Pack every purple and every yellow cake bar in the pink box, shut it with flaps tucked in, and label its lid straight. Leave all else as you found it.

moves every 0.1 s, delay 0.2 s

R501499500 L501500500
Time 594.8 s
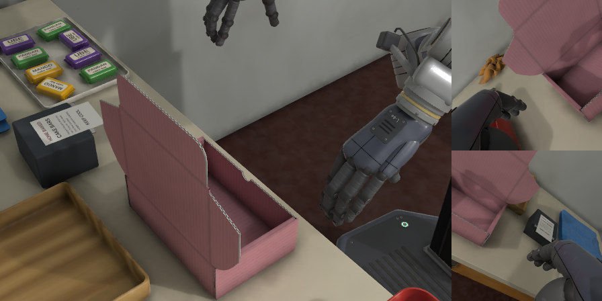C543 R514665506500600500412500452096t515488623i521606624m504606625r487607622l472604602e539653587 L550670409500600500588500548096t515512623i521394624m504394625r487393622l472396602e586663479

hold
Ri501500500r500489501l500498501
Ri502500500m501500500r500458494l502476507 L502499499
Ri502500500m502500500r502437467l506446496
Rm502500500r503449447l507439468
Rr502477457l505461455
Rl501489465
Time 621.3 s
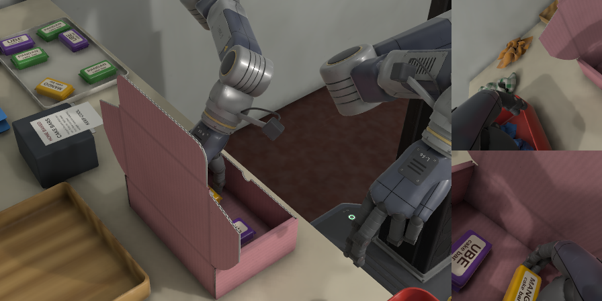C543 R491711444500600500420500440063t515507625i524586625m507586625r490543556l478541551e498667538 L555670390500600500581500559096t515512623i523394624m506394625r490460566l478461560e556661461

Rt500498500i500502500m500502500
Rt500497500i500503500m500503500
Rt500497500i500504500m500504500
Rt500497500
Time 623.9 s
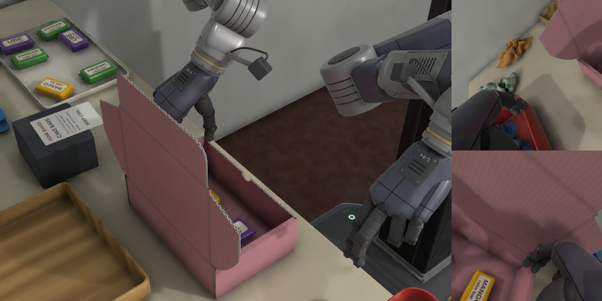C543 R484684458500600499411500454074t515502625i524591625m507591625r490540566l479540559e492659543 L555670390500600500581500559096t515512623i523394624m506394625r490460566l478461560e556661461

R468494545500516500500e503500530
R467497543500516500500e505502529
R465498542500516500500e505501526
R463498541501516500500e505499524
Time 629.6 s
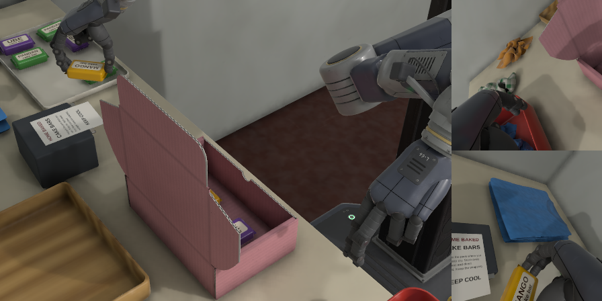C543 R447680497497600497400498507063t514506624i524585625m506585625r490543556l478542551e496658568 L555670390500600500581500559096t515512623i523394624m506394625r490460566l478461560e556661461

R540498463500486501500e495501481
R539500463500486501500e495501478
R539502463500487500500e496501475
R539503462500487500500e496500473
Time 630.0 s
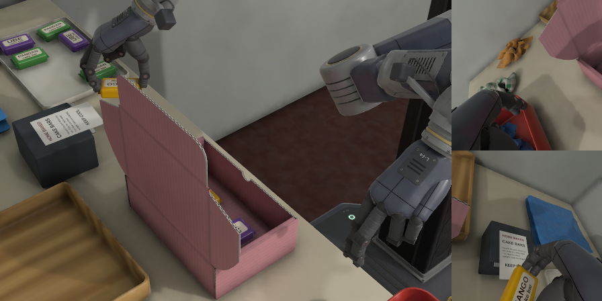C543 R461679482497600497401496489063t514506624i524585625m506585625r490543556l478542551e493658559 L555670390500600500581500559096t515512623i523394624m506394625r490460566l478461560e556661461

R538505462501487500500e497500471
R536507461501487500500e498500469
R534510460501487500500e500500468
R532513459501487500500e502500468
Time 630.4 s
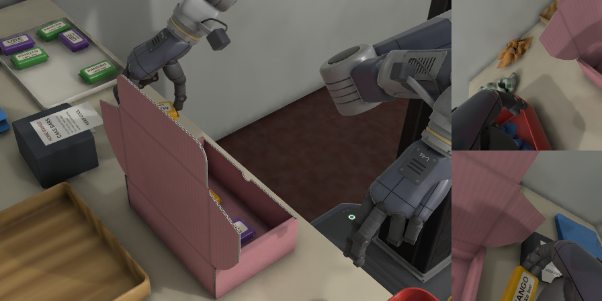C543 R477681465497600497405497469063t514506624i524585625m506585625r490543556l478542551e492658546 L555670390500600500581500559096t515512623i523394624m506394625r490460566l478461560e556661461

R531517460501487500500e504502469
R528522461501487500500e507504471
R523529465500489499500t499513500i500494500r500501500e509507477
R518537472500492499500e510510484
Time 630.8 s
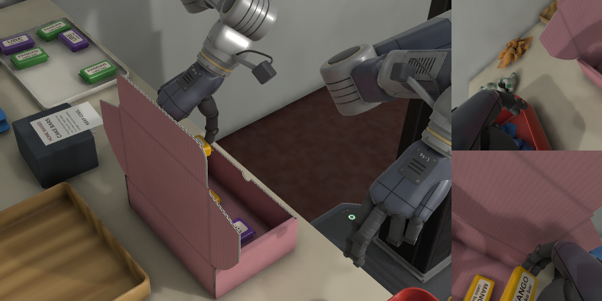C543 R490688447498600499413497451063t514506624i524585625m506585625r489543556l478542551e493659532 L555671390500600500581500559096t515512623i523394624m506394625r490460566l478461560e556661461

R512539482500494500500e510513491
R506535492e508513499
R502528498e506511503
R500522501
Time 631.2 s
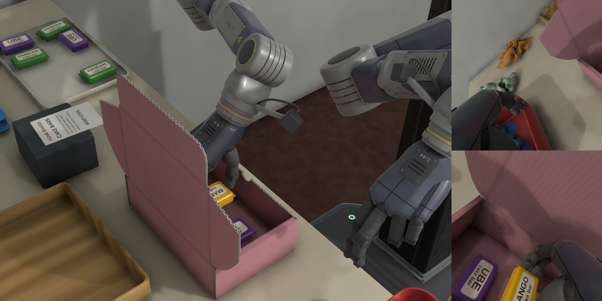C543 R497704436498600500419499441063t513506624i524585625m506585625r490543556l478542551e497663528 L555671390500600500581500559096t515512623i523394624m506394625r490460566l478461560e556661461

R500515501
R500507501
Rt501507500i500497500m500497500
Rt501500500i500499500m500500501
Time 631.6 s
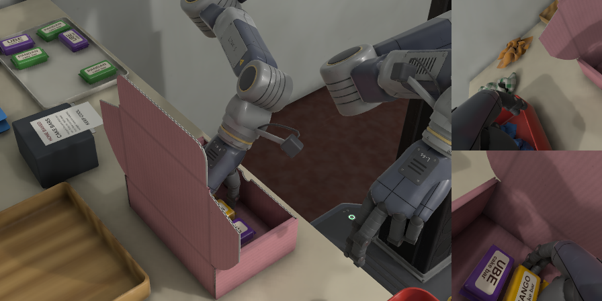C543 R497712436498600499419498441063t512506624i524585625m506585625r490543556l478542551e499666528 L555670390500600500581500559096t515512623i523394624m506394625r490460566l478461560e556661461

Rt500498500i500502500m500501500
Rt500497500i500503500m500503500
Rt500496500i500504500m500504499
Rt500496500i500504500m500504500
Rt500496500
Rt500496500i500501500
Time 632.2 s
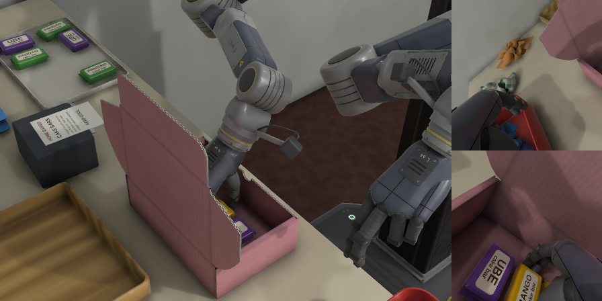C543 R497712436499600500419499441070t512504624i524589625m506589625r490543556l478542551e499666528 L555671390500600500581500559096t515512623i523394624m506394625r490460566l478461560e556661461

Rt500496500
hold
hold
hold
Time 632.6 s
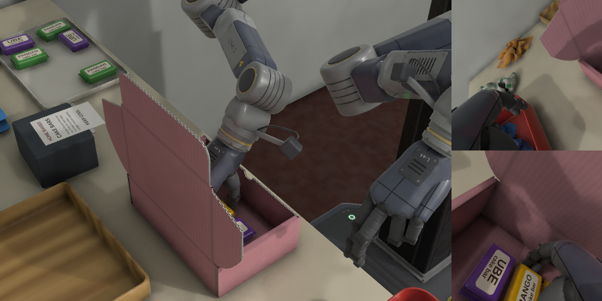C543 R497712436499600500419499441074t512501624i524590625m506590625r490543556l478542551e499666528 L555670390500600500581500559096t515512623i523394624m506394625r490460566l478461560e556661461

R501491501
R501478502
R498463506t501502500i500501500m500501500r500499502l500499501e491485500
R494456512501500501500t503504500i499494500m500496500r500497510l501497509e487481504
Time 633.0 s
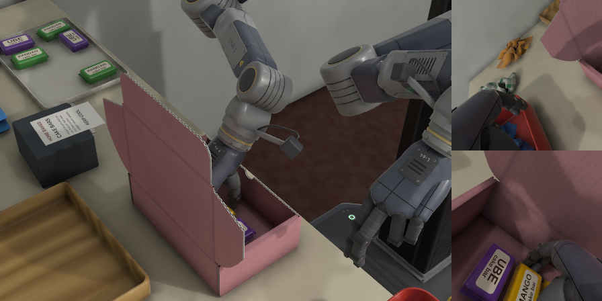C543 R497710436499600499419499441076t512499624i524590625m506591625r490543556l478542551e498665528 L555671390500600500581500559096t515512623i523394624m506394625r490460566l478461560e556661461

R488457521t503512500i499487500m500488500e487483512
R483463530502500501500t502512500i500488500m500488500r500499507e488487521
R480471538503500502500t501512500i500495500m500495500e489490529
R478478541503500502500t500504500i500498500m500497500e492493535
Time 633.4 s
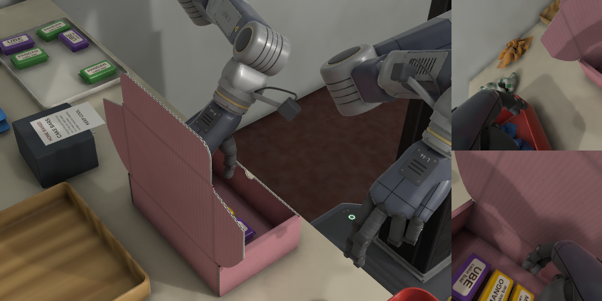C543 R493692443498600500419498441060t515507624i523581625m506583625r490540565l479539559e493658534 L555670390500600500581500559096t515512623i523394624m506394625r490460566l478461560e556661461

R476483543503500502500t500503500m500498500e495495539
R476487544503499502500i500498500l500500499e498496541
R476491544503499502500t500507499i500496500m500496499r500500498l500501498e502498541
R475493544503500502500t500501500i500499500m500499500r500499500l500501500e505498542
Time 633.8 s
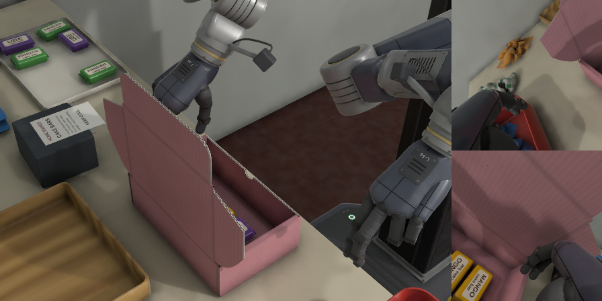C543 R482682464494600505420498440048t515515624i524578625m506578625r490540566l479539560e491655551 L555671390500600500581500559096t515512623i523394624m506394625r490460566l478461560e556661461

R475495544503500502500i500501500r500500501l500500501e508498542
R476496545503500502500r500500501e511498541
R476498545503500502500t500499500m500501500e515499540
R475500544503500502500e517499538
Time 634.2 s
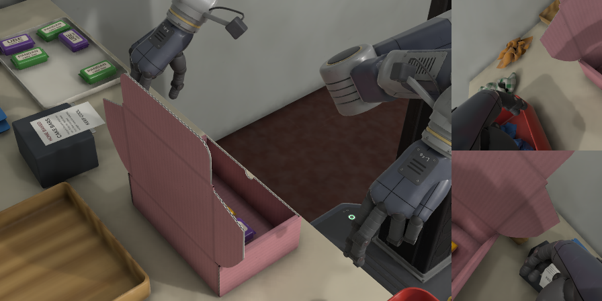C543 R472680481492599509420499440045t515516624i524577625m506577625r490540566l478539560e495655569 L555670390500600500581500559096t515512623i523394624m506394625r490460566l478461560e556661461

R475502544503500503500e519500535
R475502544503500503500e520500533
R475502544503500502500e521500530
R475503544503500502500e522499527
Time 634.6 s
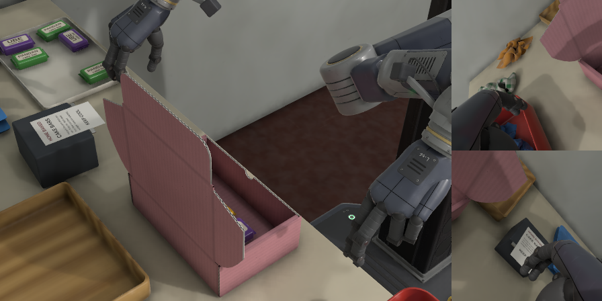C543 R461681501488598513420498440046t515516624i524577625m506578625r490540566l478539560e504655586 L555670390500600500581500559096t515512623i523394624m506394625r490460566l478461560e556661461

R475504544503499503500e522499524
R475505544503499503500e520499521
R475505544503500502500e518499517
R474504544503500502500e516498514
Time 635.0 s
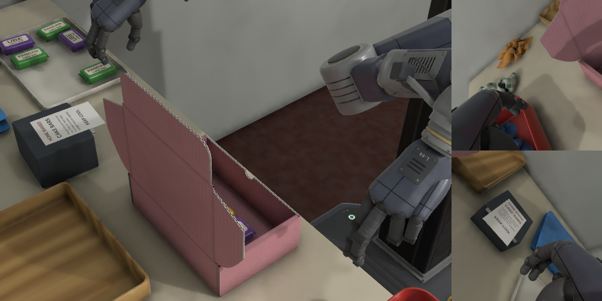C543 R450683521485597517421498439046t515516624i524577625m506578625r490540566l478539560e514654597 L555670390500600500581500559096t515512623i523394624m506394625r490460566l478461560e556661461

R475504543502500503500e514497512
R475505543502500503500
R475505544503500502500
R475505544503499502500
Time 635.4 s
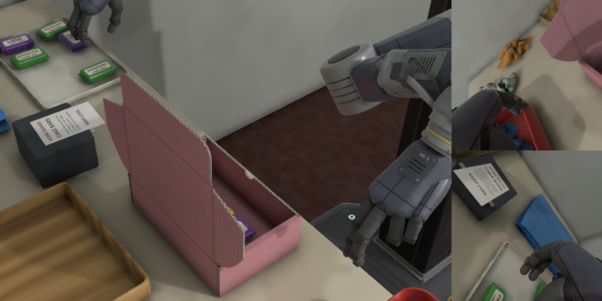C543 R437685543482596521421498439046t515516624i524577625m506578625r490540566l478539560e521654602 L555670390500600500581500559096t515512623i523394624m506394625r490460566l478461560e556661461

R475506543503499503500e505497505
R477508540503500503500e503496504
R482508532
R488508521501500501500
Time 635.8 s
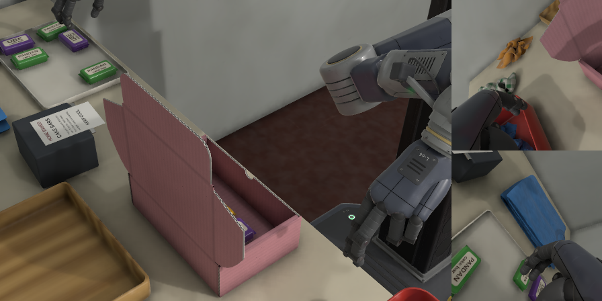C543 R427688560479595525421498438046t515516624i524577625m506578625r490540566l478539560e523652604 L555670390500600500581500559096t515512623i523394624m506394625r490460566l478461560e556661461

R495505510501500501500
hold
hold
hold
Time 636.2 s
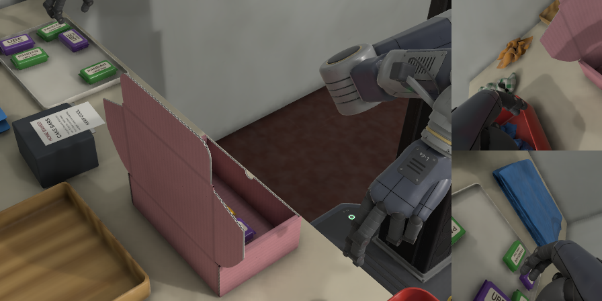C543 R422691569478594526421499438046t515516624i524577625m506578625r490540566l478539560e523653604 L555670390500600500581500559096t515512623i523394624m506394625r490460566l478461560e556661461

hold
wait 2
R502498499
hold
hold
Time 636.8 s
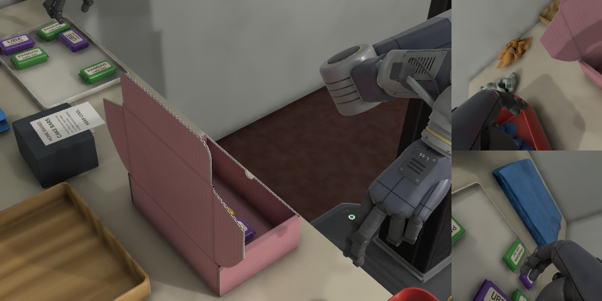C543 R423691568478594526421499438046t515516624i524577625m506578625r490540566l478539560e523653604 L555670390500600500581500559096t515512623i523394624m506394625r490460566l478461560e556661461

hold
R499506503
R496514506
R493524509
R492530510
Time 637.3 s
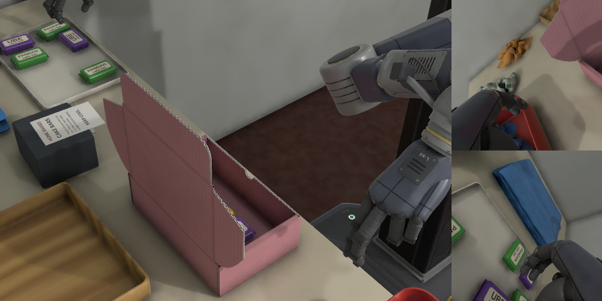C543 R422693569478594526421499438046t515516624i524577625m506578625r490540566l478539560e523654603 L555670390500600500581500559096t515512623i523394624m506394625r490460566l478461560e556661461

R495530507e500510494
R499525502e501508495
R501518500
R502514500
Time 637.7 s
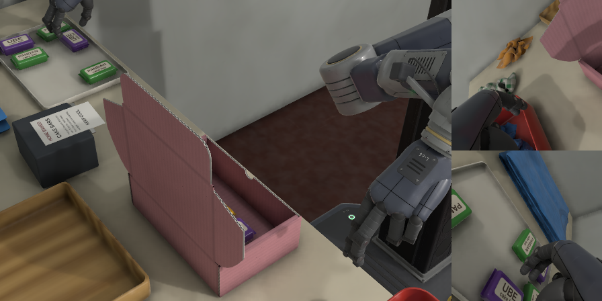C543 R419706573478594526421499438046t515516624i524577625m506578625r490540566l478539560e523659601 L555670390500600500581500559096t515512623i523394624m506394625r490460566l478461560e556661461

R502507500
hold
hold
Rt501503500i500496500m500496500
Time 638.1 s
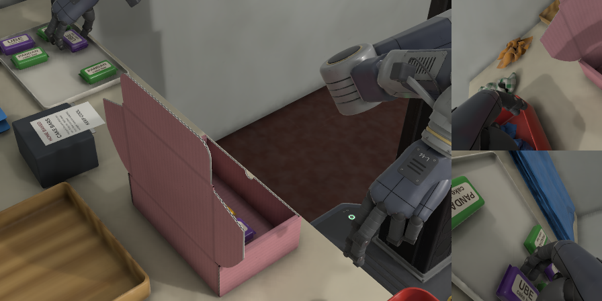C543 R419711573478594526421499438045t514518624i524577625m506578625r490540566l478539560e524660600 L555670390500600500581500559096t515512623i523394624m506394625r490460566l478461560e556661461

Rt501504500m500495500
Ri500496500m500495500
Rt500499500i500501500m501500500
Rt500503500i500499500m500499499r500500499l501500499
Rt501508499i500497500m500497499r500500497l501500497
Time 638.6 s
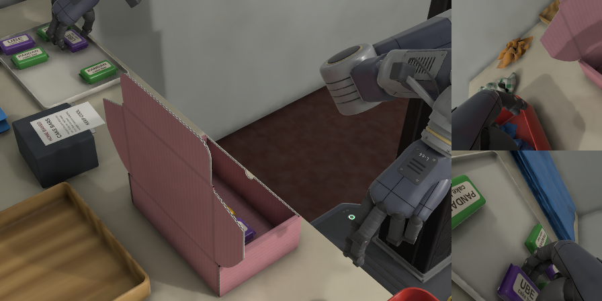C543 R419711573478594526421499438040t515519624i524574625m506574625r490540566l478539560e524661600 L555670390500600500581500559096t515512623i523394624m506394625r490460566l478461560e556661461

Rt501511498i500495499m499495498
Rm500495499r500500497l501500497
Rt500510499i499494499m500494499r500500497l501500497
Rm500494499
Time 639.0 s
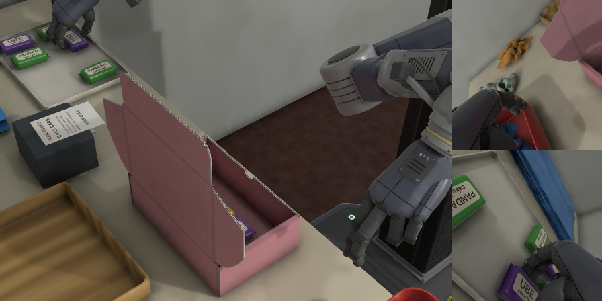C543 R419711573478594526421499438038t515521624i524574625m506574625r490540563l479539557e524661600 L555670390500600500581500559096t515512623i523394624m506394625r490460566l478461560e556661461

Rr500500497l500500498
R501497500t501511498r500501497l500500498
R501488500
R502476498r500501498l500501498
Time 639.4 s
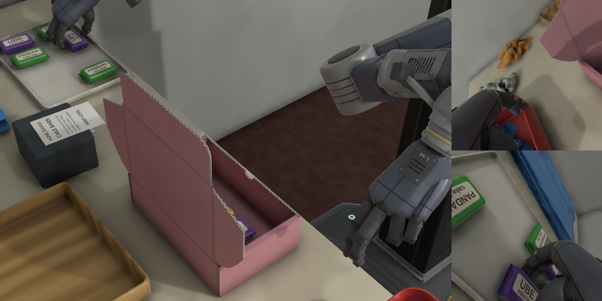C543 R419711573478594526421499438038t515521624i523573625m506573625r490540559l479539554e524660600 L555670390500600500581500559096t515512623i523394624m506394625r490460566l478461560e556661461

R508465489500497500500
R515460478500493500500e500485509
R523466467500489500500r500501498l500501499e501488508
R527475460500487500500e501493505
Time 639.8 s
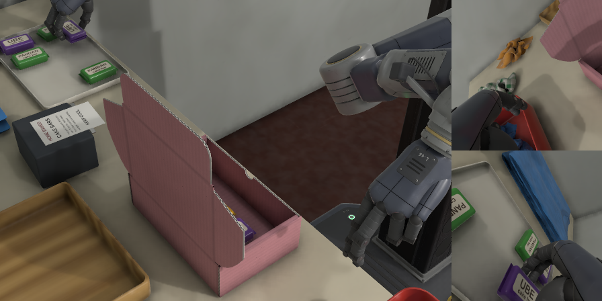C543 R422697568476594525424498435037t515521624i523573625m506573625r490541558l479540552e524656603 L555670390500600500581500559096t515512623i523394624m506394625r490460566l478461560e556661461

R529481456500486500500e500497502
R529485454500486500500r499502499l500501499e497498499
R529487454499486500500e495498498
R530488454499485499500e493498496
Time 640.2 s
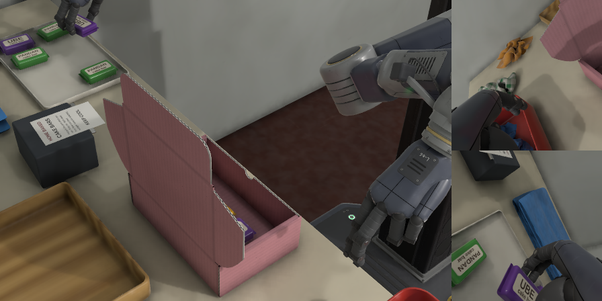C543 R433689549471594520439498421037t515521624i523573625m506573625r490542556l478541551e524654604 L555670390500600500581500559096t515512623i523394624m506394625r490460566l478461560e556661461

R530489454500485499500e490499494
R530490454500486500500e488498493
R530491454500486500500e485497492
R530491455500486500500e483497489
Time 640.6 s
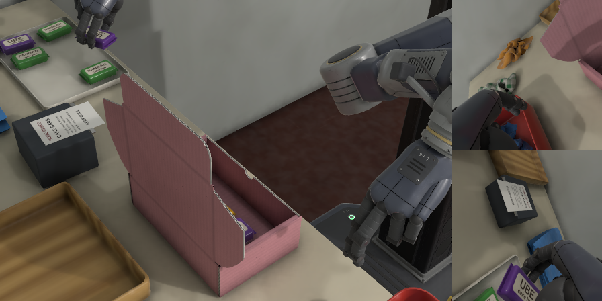C543 R444685531468594514456498410037t515521624i523573625m506573625r490543556l478542551e520653602 L555670390500600500581500559096t515512623i523394624m506394625r490460566l478461560e556661461

R530492454500486500500e481497486
R530492454499486500500e479496483
R530493454499486500500e478496481
R530494454500486500500e476497477
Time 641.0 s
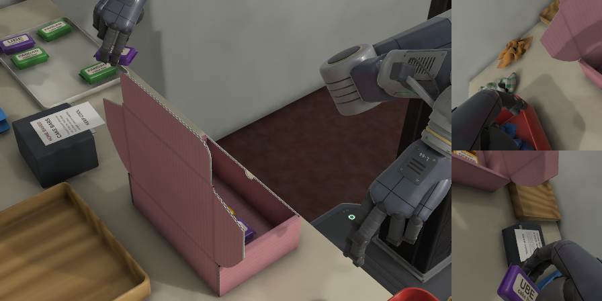C543 R457681507466594506479498402037t515521624i523573625m506573625r490543556l478542551e512651597 L555670390500600500581500559096t515512623i523394624m506394625r490460566l478461560e556661461

R530495454500486500500e475496474
R530495454500486500500e476497471
R530496454500486500500e477497469
R529497454499486500500e478496465
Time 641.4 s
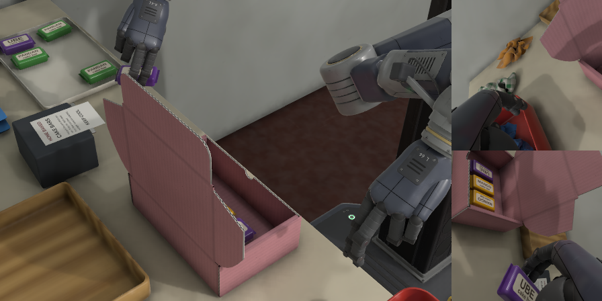C543 R469679487465594499500499400037t515521624i523573625m506573625r490543556l478542551e501650586 L555670390500600500581500559096t515512623i523394624m506394625r490460566l478461560e556661461

R530499454499485500500e480496463
R530500454500485500500e482497460
R530501454500486500500e485499457
R529503454499486500500e488498456
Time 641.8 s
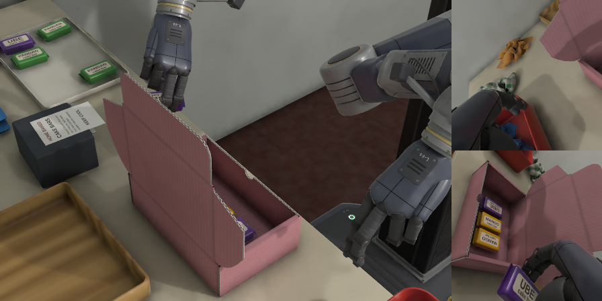C543 R482679466467594491522499402037t515521624i523573625m506573625r490543556l478542551e492648570 L555670390500600500581500559096t515512623i523394624m506394625r490460566l478461560e556661461

R529505454499486500500e491498456
R529508455499486500500e494499456
R529512456499486500500
R527518458500486500500
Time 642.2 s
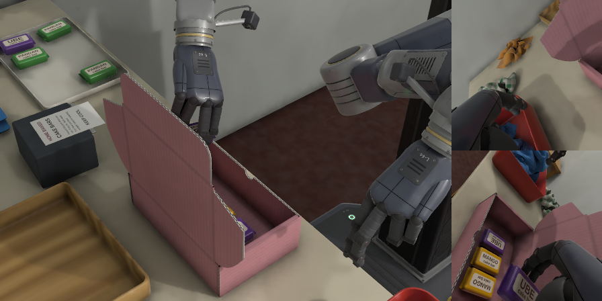C543 R492680447469594485540499408037t515521624i523573625m506573625r490543556l478542551e487647551 L555670390500600500581500559096t515512623i523394624m506394625r490460566l478461560e556661461

R524527463500488500500
R519535470499490500500
R512536483499494500500
R505532494e507513495
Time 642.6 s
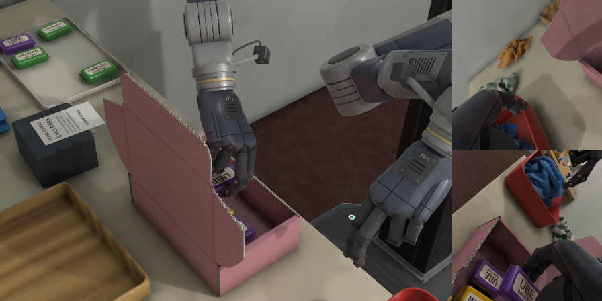C543 R503690429473594480557499418037t515521624i523573625m506573625r490543556l478542551e490652534 L555671390500600500581500559096t515512623i523394624m506394625r490460566l478461560e556661461

R502526500
R501520501
R501510501t500511498i500495500
Rt500508498i500496499m500496499
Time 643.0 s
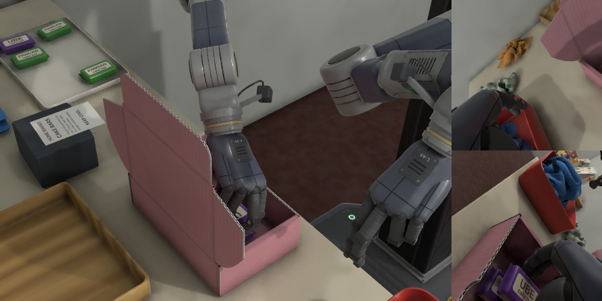C543 R505704426473594478560498420037t515521624i523573625m506573625r490543556l478542551e492657533 L555670390500600500581500559096t515512623i523394624m506394625r490460566l478461560e556661461

R501500501t500503500i500499500m500499500
Rt500499500i500501500m500501500
Rt500498500i500502500m500502500
Rt500497500i500503500m500503500
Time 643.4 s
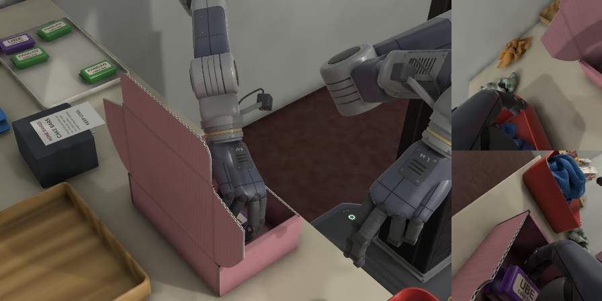C543 R505706426473594478560498420039t515520624i524574625m506574625r490543556l478542551e493657533 L555670390500600500581500559096t515512623i523394624m506394625r490460566l478461560e556661461

Rt500497500i500504500m500503500
Rt500497500i500502500r500499502l500499501
Rr500498504l500499504
Rr501497505l501498506
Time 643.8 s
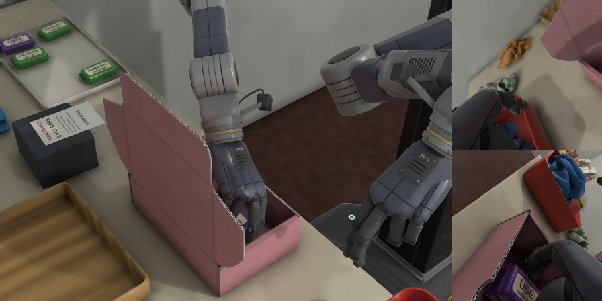C543 R505706426473594478559498420046t515517624i524578625m506577625r490543556l478542551e493657533 L555670390500600500581500559096t515512623i523394624m506394625r490460566l478461560e556661461

Rr500499506l501500504
Rl500500502
Ri500501500r500501503l500500502
Rr500500502
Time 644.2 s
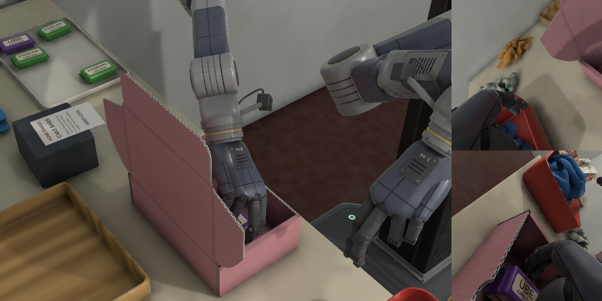C543 R505706426473594478559498420047t515515624i524578625m506578625r490541563l478540556e493657533 L555670390500600500581500559096t515512623i523394624m506394625r490460566l478461560e556661461

Rr500500502
Rl501500501
R500499501r500499501
Rr500499501l500500501
hold
Rl500499501
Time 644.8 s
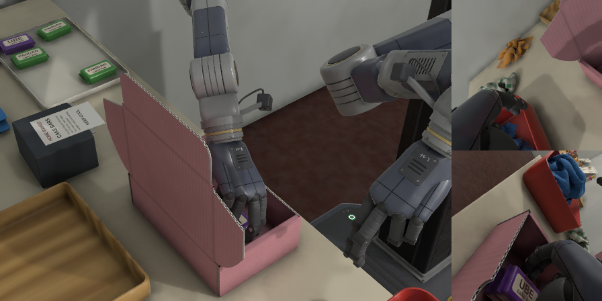C543 R505706426473594478559498420048t515515624i524579625m506578625r490540565l479540558e493657533 L555670390500600500581500559096t515512623i523394624m506394625r490460566l478461560e556661461

R501500501
hold
R501494501
R501483500
R498471504500501500500t500492500i500508500m500509500
R494460509500503500500t500487500i500512500m500513500e490481506
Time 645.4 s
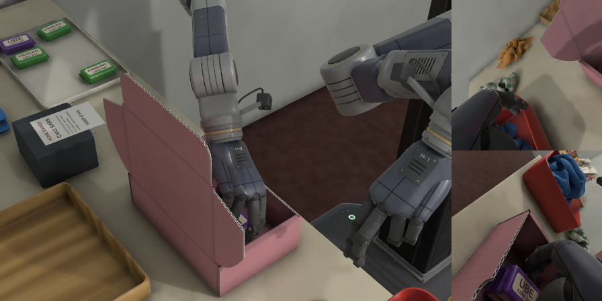C543 R505703426473594478559498420048t515515624i524579625m506578625r490540566l478539559e492656533 L555670390500600500581500559096t515512623i523394624m506394625r490460566l478461560e556661461

R486458518500506500500e489480515
R479464527500509500500e491484525
R473473534500512500500e494490532
R470480537500514500500e497493535
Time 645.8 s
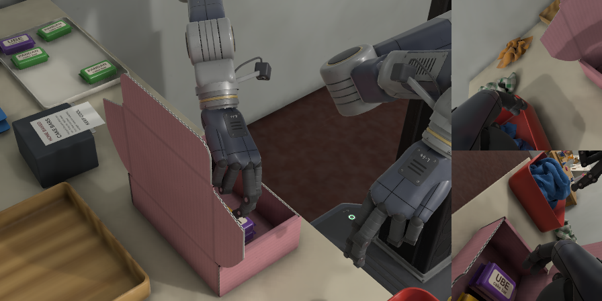C543 R499686433471594480552498415072t515503624i524590625m507590625r490540566l478539559e488649540 L555670390500600500581500559096t515512623i523394624m506394625r490460566l478461560e556661461

R469485538500514500500e499494537
R469489539501514500500
R468492540501514500500
R468494540500514500500
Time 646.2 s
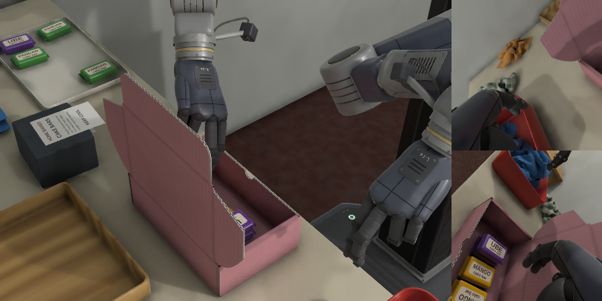C543 R487680448468594485536498407073t515502624i524590625m507591625r490540566l478539559e488646557 L555671390500600500581500559096t515512623i523394624m506394625r490460566l478461560e556661461

R468496539500514500500e509500533
R468497539501514500500e509497530
R468498540501514500500
R467499540500514501500
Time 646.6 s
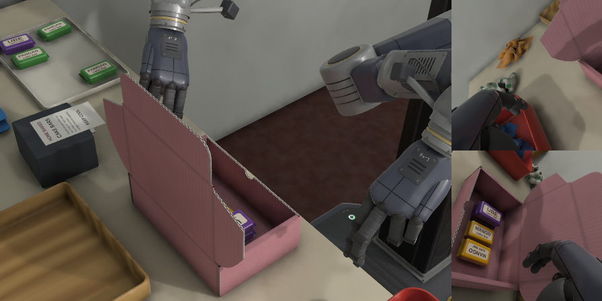C543 R473677466466594493515498401073t515502624i524590625m507591625r490540566l478539559e492647572 L555670390500600500581500559096t515512623i523394624m506394625r490460566l478461560e556661461

R467500539500514501500
R467501539501514500500e511498521
R467502539501514500500e511498519
R467502539500514500500e511500517
